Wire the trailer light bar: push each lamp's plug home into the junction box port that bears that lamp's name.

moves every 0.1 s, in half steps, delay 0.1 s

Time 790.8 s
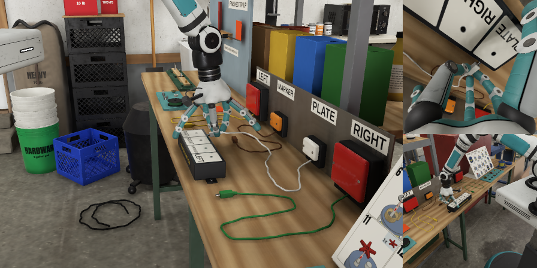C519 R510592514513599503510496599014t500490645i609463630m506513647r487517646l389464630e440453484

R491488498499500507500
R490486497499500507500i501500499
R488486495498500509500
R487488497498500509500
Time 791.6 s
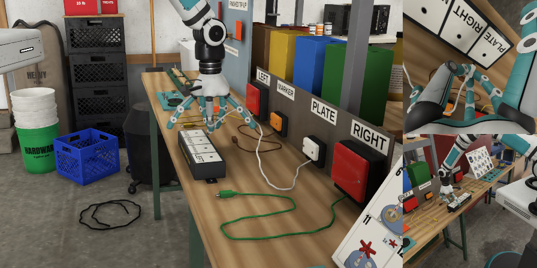C519 R506588513501600500510500599014t500490645i609463631m504514647r487518646l389464629e440452483

R497486497
R498478499
R496474499
R492480501
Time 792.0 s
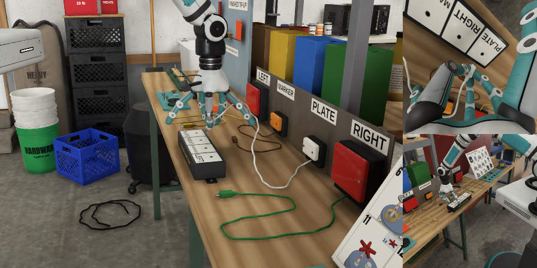C519 R505584513500600499510501599014t500490645i609463631m505513647r487518646l389464629e438450483

R490492502
R493498502
R494502501
hold
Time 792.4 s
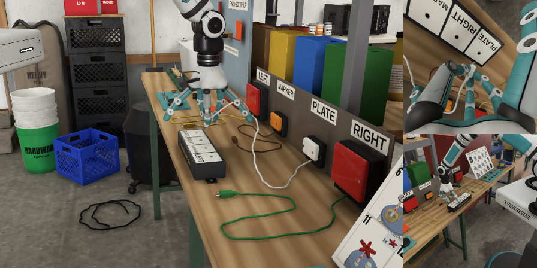C519 R504584514500600499510501599014t500490645i609463631m505513647r487518646l389464629e438449483

hold
hold
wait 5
R485498493i501500500
R473498488r500499499
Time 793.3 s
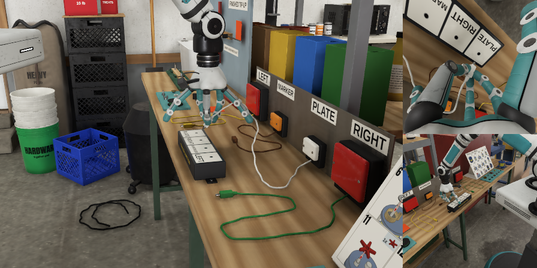C519 R504584513500600499510501599014t500490645i609463631m505513647r487518646l389464629e437448483

R475502490i501500500r500498499
R482506493502500501500
R494508498m497489495r500498499
R500506500
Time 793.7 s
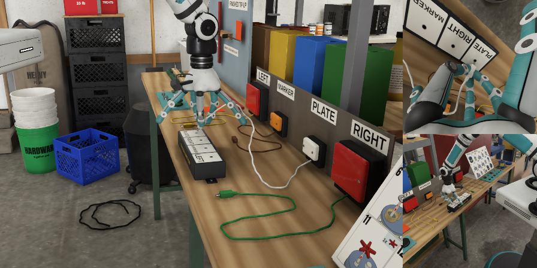C519 R499585512500600500510500599014t500490645i610463630m505513647r487518646l389464629e437447483

R497506500
R496506499
R491502498
R490498497
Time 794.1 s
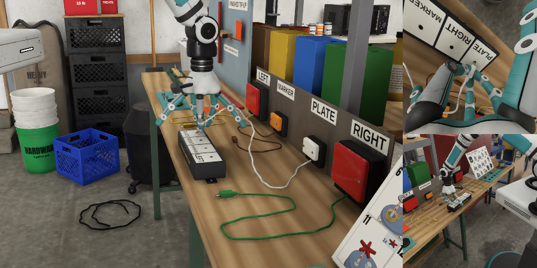C519 R500587512500600500510500599015t500491644i610463630m504514647r487518646l389464629e437448483

R488498495
R487498497
R487498497
R488500495
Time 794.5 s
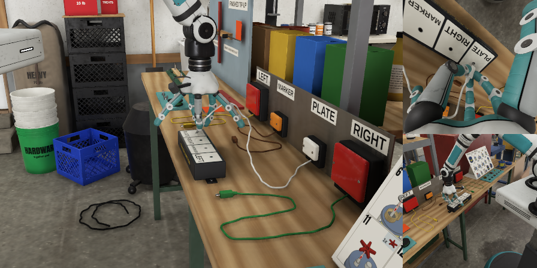C519 R498586512500600500510500599014t500492644i610463630m503515647r487518645l389464629e436447483

R488500495
R487500497
hold
hold
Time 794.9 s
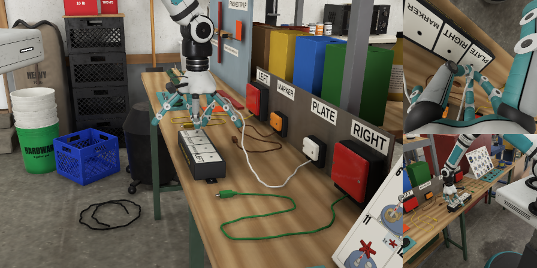C519 R496586511500600500510500599014t500492643i610463630m503516647r486517645l389464629e436446483

hold
hold
hold
hold
hold
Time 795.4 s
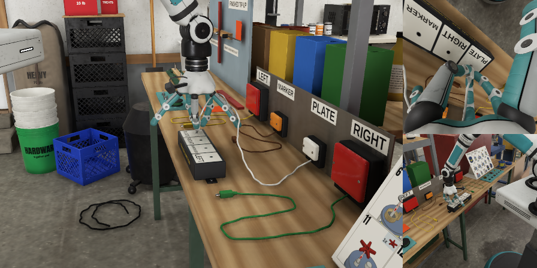C519 R496586511500600500510500599014t500492643i610463630m503516647r486517645l389464629e436446483

R497498497
R497490497
R497484497
R497488497
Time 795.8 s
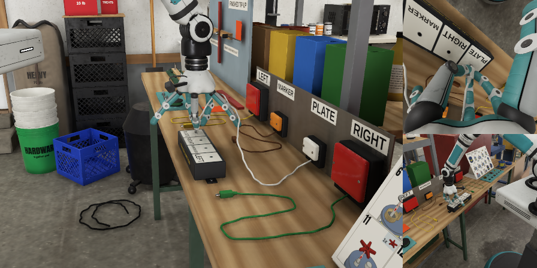C519 R496585511500600500510500599014t500492643i610463630m504516648r486517645l389464629e435445483

hold
hold
hold
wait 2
R498500493
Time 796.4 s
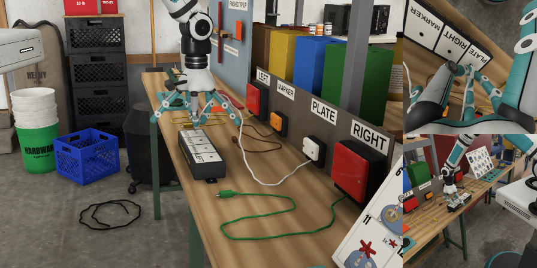C519 R496585511500600500510500599014t500492643i610463630m504515648r486517645l389464629e435445482

R498504490
R498506496
R500506500
R499506502
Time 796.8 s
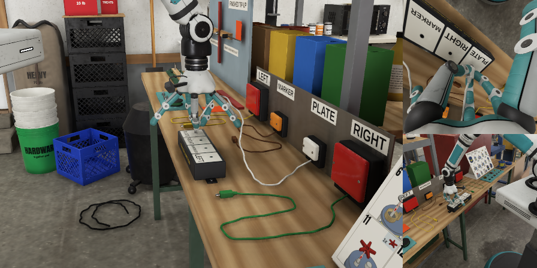C519 R496586511500600500510500599014t500492643i610463630m504515648r486517645l389464629e436446482

R497506500
hold
hold
hold
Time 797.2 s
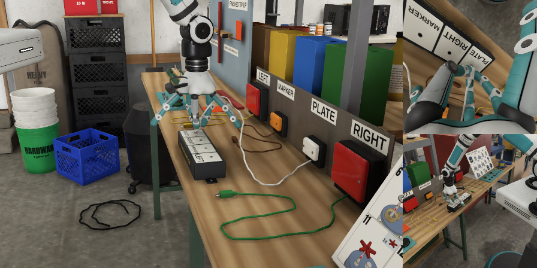C519 R496586511500600500510500599014t500493643i610463630m504516648r486518645l389464629e436446483

R497494497
R495486496
R495488496
R494492495
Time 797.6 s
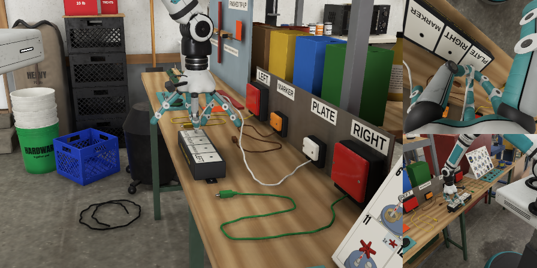C519 R496585511500600500510500599014t500493643i610463630m504516648r486517645l389464629e435445482

R494496495
hold
hold
hold
R498500499
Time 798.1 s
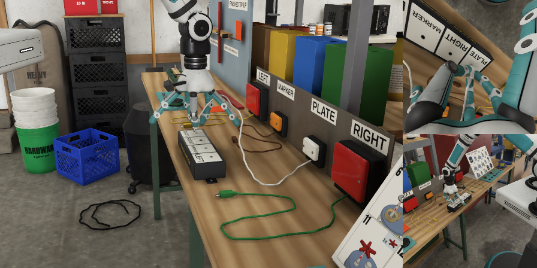C519 R495585510500600500510500599014t500493643i610463630m504516648r486517645l389464629e435444482

R500502500
R500504500
R499506502
R499506502
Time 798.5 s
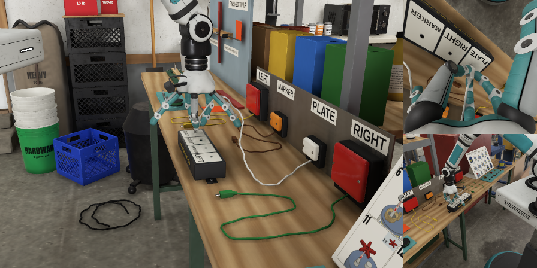C519 R496586511500600500510500599014t500493643i610463630m504516648r486517645l389464629e436446482

R497506500
R497504497
hold
hold
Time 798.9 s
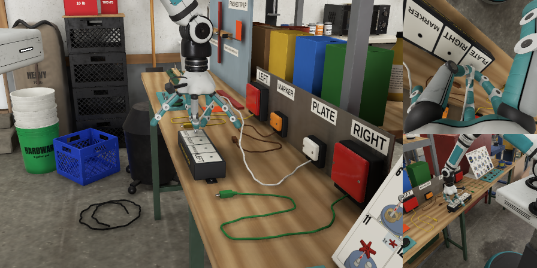C519 R496586511500600500510500599014t500493643i610463630m504516648r486518646l389464629e436446483

R497494497
R497486497
R494488498
hold
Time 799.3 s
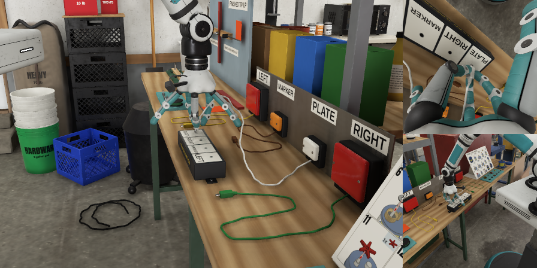C519 R496585511500600500510500599014t500493643i610463630m504516648r486518646l389464629e435445482

R494496498
hold
hold
hold
R505498504
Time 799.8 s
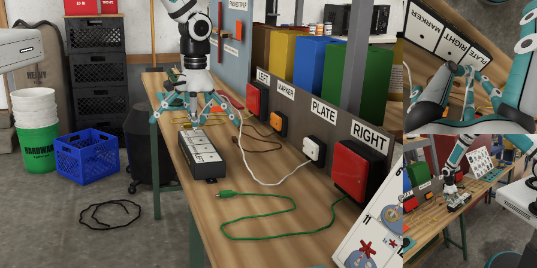C519 R495585511500600500510500599014t500493643i610463630m504516648r486518646l389464629e435444482

R512500507500500497500
R508504506
R502506504500500500500
R499506502
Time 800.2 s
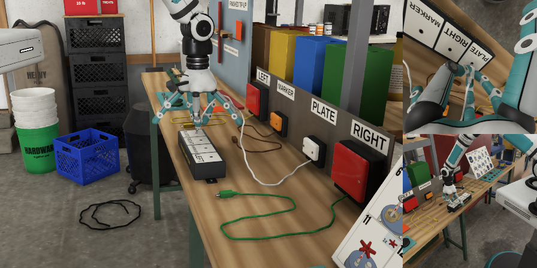C519 R497586512501600500510500599014t500493643i610463630m504516648r486518646l389464629e436446483

R497506497
R494502495
R492500494
R492500494
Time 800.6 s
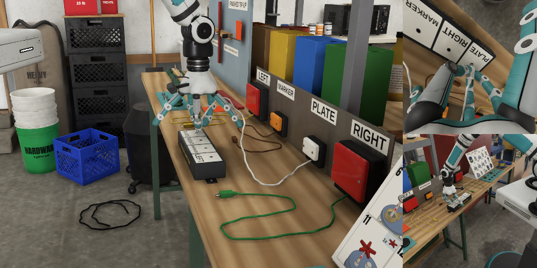C519 R497587512500600500510500599014t500493643i610463630m504516648r486518645l389464629e436447483

R494500492
R494500492
R492500491
hold
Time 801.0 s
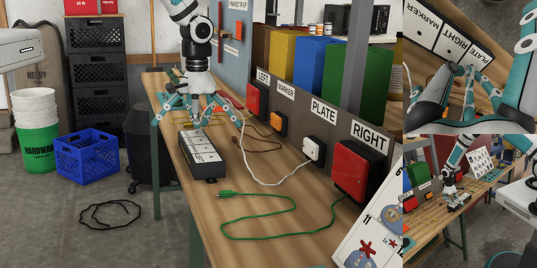C519 R497586511501600500510500599014t500493643i610463630m504516648r486517645l389464629e436446483

hold
hold
hold
hold
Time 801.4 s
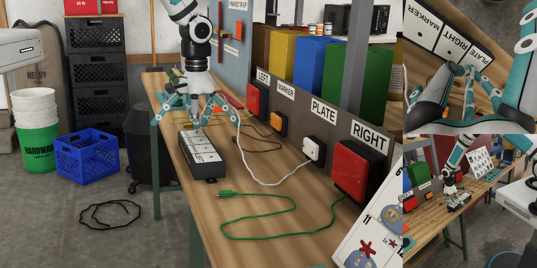C519 R496586511501600500510500599014t500493643i610463630m504516648r486517645l389464629e436446483

hold
Rt500497501i501501500m502491497r501500500l499500500
Rt500501499i499502502m499488495r503497498l501501502
Rt500506497i495503504m498486494r505495497l504502504
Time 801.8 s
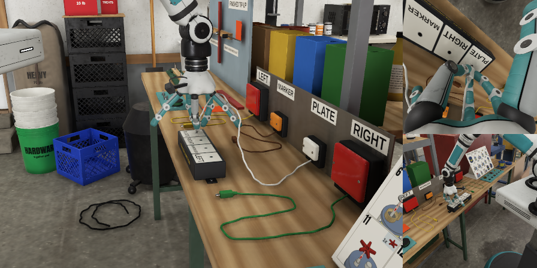C519 R496586511501600500510500599015t500489645i611464630m504514647r487516645l388463629e436446483

Rt500510495i494502505m497490496l506502505
Rt500508495i494502505m497488494l506502505
Ri494502504l506502505
Ri494502504m497488494l506502505
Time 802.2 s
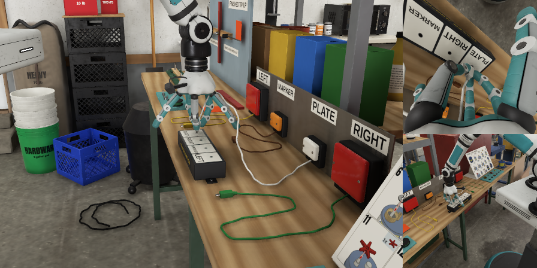C519 R496586511501600500510500599012t500489645i604466636m504513646r489515644l394466635e436446483

Ri494502504l506502504
R497502497t500508496i493502504l506502504
Ri493502504l507502504
Ri493502504l507502504
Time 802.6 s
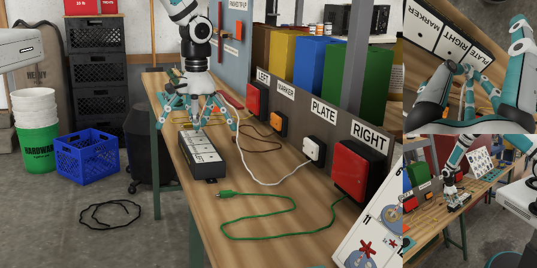C519 R496586511501600500510500599012t500489645i596469641m504513646r489514644l402468640e436446483

Rl507502504
Ri495502503l506502503
Rl505502503
hold
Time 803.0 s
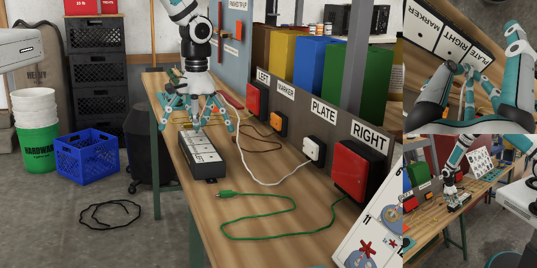C519 R496586511501600500510500599012t500489645i590471645m504513646r489514644l409471644e436446483

R494500498
R492500501
R490500502
R489500501
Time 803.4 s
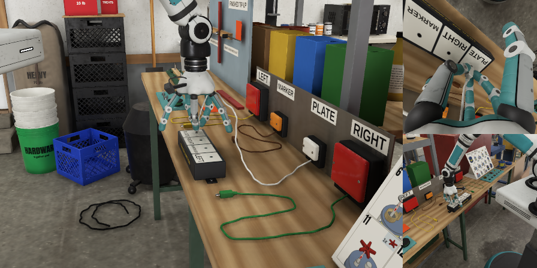C519 R496586511501600500510500599012t500489645i589471645m504513646r489514644l411471645e435446483

hold
hold
hold
R497502497502500494500t500516490i503499499m494483490r506492495l497499498
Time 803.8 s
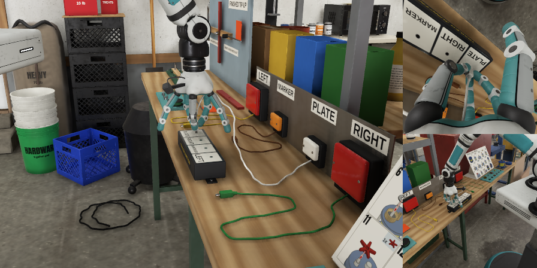C519 R495587511501600500510500599012t500489645i589471645m503513646r489514644l411471645e435445483

R498502496503500490500t500525481m489476482r512485489
R500504497t500526480i501500499m487475481r513484488l499499499
R498508499500500497500t500526480i499500500
R498510499498500496500i498500501m488475481l502500501
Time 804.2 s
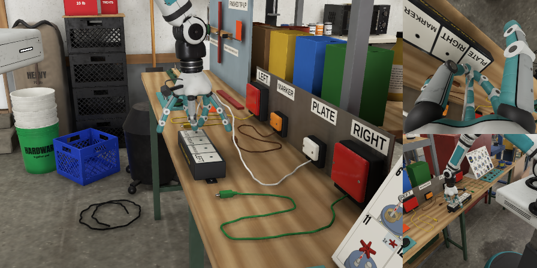C519 R495587511505600501510498599010t500490644i591471644m503513646r490513643l409470644e435444483

R497512500497500495500
R497514497503500500500
R499518494507500504500
R503520497502500507500
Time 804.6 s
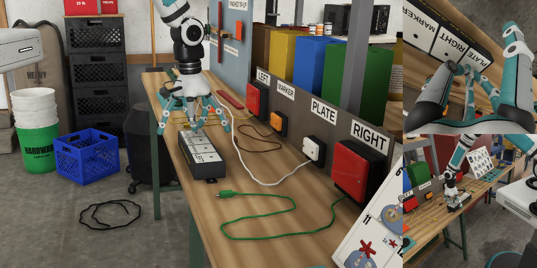C519 R495588511506600503510496599010t500491644i590470645m502513646r490513643l410471645e435445483

R501520498494500508500
R498518499496500502500
R495514496501500496500
hold
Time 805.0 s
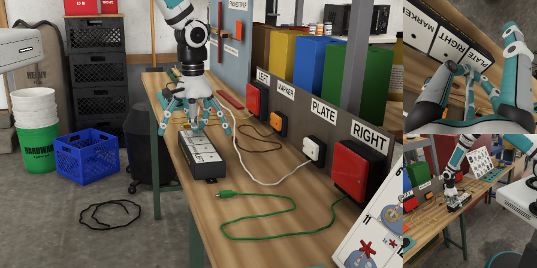C519 R495589512505600501510498599010t500491644i590470645m502513646r490513643l411471645e436446483

hold
R497506497t500524481m487476481r512484488
R498500499t500516488i506499497m492482487r509489492l494498497
R498498499t500500498i516495490m501496496r503497499l484495491
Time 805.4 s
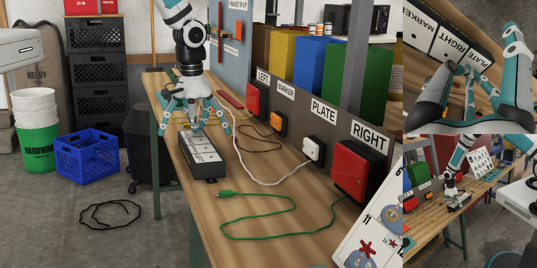C519 R495589512505600501510498599010t500491644i591470645m502513646r489513644l410470644e435446483

R498494499t500488502i517495489m508505500r498504502l483495489
R497474497t500487503m509507501r497505503l483495487
R497448497t500488503i511496491m510507502r497506503l490497492
R497430497t500495502m506503502r498503502l493498494
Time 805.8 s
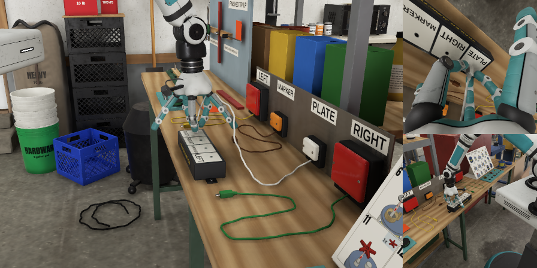C519 R495584512505600501510498599028t500478646i608465633m511519646r487518646l390464631e433442482

R498424493t500499500m503500500r500501500
R505424473500496500500t500501500
R512430445499492502500l498499498
R522456411499486502500m500499500r500499500
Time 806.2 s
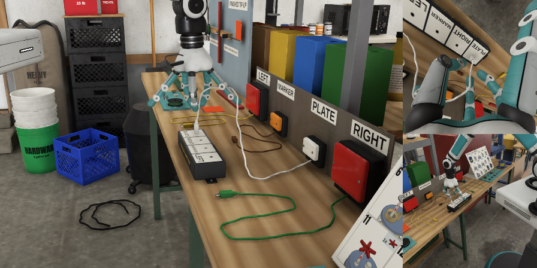C519 R497568506505600501507498600030t500477647i613463629m514519646r486519647l389464631e427433476

R526484387499482502500
R530496377499482502500
R531496375497482503500
R531498375497482503500
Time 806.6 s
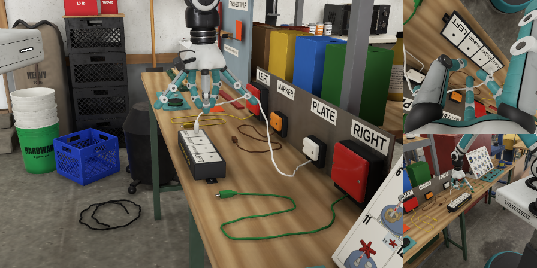C519 R504566480503600501493499600029t500477647i613463629m514518646r486518647l388464630e430432464

R528498375497482500500
R527498377497482500500l500500499
R527502380499482502500l501500500
R526518394499484502500
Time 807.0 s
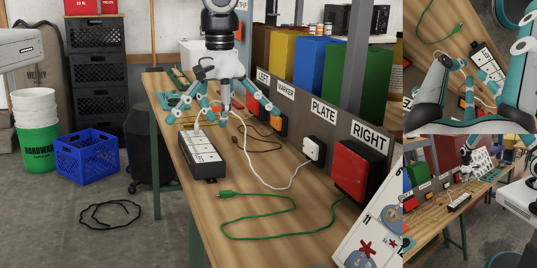C519 R511566453501600501479499598029t500477647i613463629m514518646r486518647l389464631e434435452

R519534414499488502500
R510550451497492500500l498500498
R503560481
R498562496l498500498
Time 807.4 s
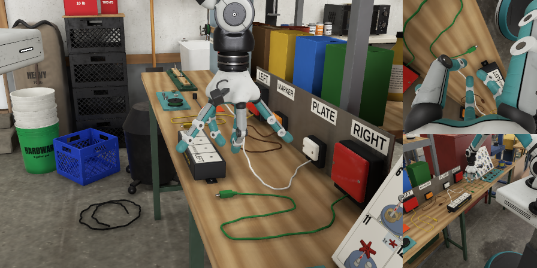C519 R514577441500600500473500596029t500477647i613463629m514518646r486518647l392465633e441443446

R498560499l498499498
R498558499l498499498
R497552500
R497532500
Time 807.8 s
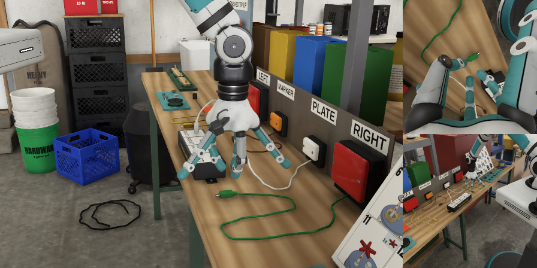C519 R514590441500600500473500596029t500477647i613463629m514518646r486518647l393465635e446451446

R498512499
hold
hold
hold
R496516499500510500500
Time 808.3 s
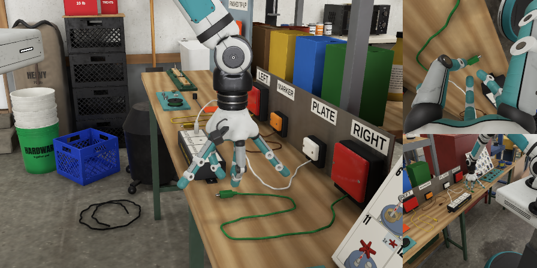C519 R514592441500600500473501596029t500477647i613463629m514518646r486518647l393465635e446452446

R496534499502516501500
R497540497502512501500
R498534499
R498518499
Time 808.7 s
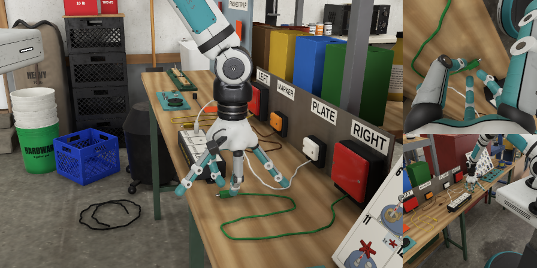C519 R514599441499600500481500598029t500477647i613463629m514518646r486518647l393465635e449458446

hold
R496502499
hold
Rt500502500m499499500r501499500l494498494
Rt500505500m497497500r503496500
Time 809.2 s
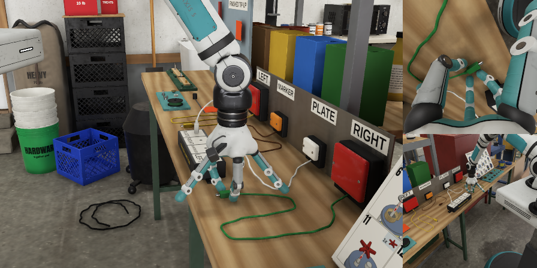C519 R514600441500600500481500598028t500478647i613463629m514518646r487518647l393465634e450458446

hold
Rt500505500m497496500r503496500
Rt500505500m497496500r503496500
Rt500505500m497496500r503496500
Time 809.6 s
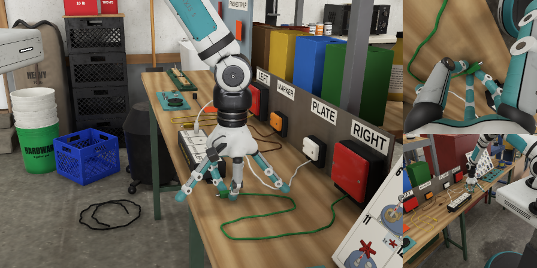C519 R514600441500600500481500598017t500484647i613463629m510514647r490514647l392465633e450458446

Rt500505500m497496500r503496500
Rt500501500m498498500r503496500
Rt500503498m498498498r502498498l496499496
Rt500509494i498501502m495494495r504494495l498499498
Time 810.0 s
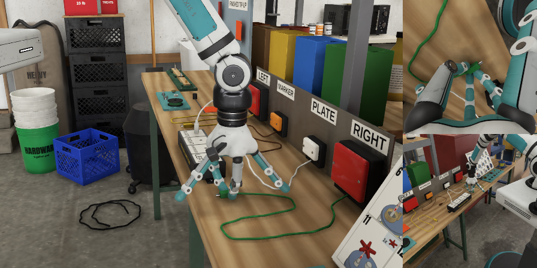C519 R514600441500600500481500598012t500486647i613463629m509512647r492511647l392465633e450458446

Rt500514491i495502505m493490493r507491493l501500501
Rt500515491i493503506m493489493r507489493l504501503
Rt500514492i493502506l505502504
Ri494502505l505502504
